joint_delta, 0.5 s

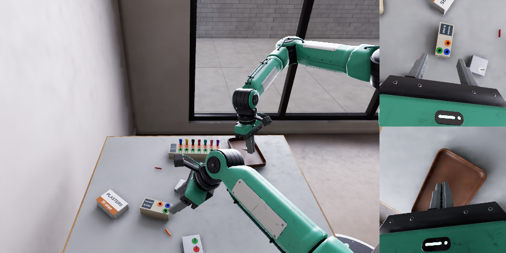R joints 67 68 -85 115 91 -77 95, 446 -313 31, -18 20 -96, 76 65 -1, 2. L joints 68 12 -76 77 -137 67 45, 745 -53 83, 54 -22 -81, -37 -93 1, 62. Torso joints 617. Base. Camera 769 454 688, -9 -82 -57, -99 10 1

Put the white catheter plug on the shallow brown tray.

R489497498492495514492499 L531512519545527552506500 B500500500
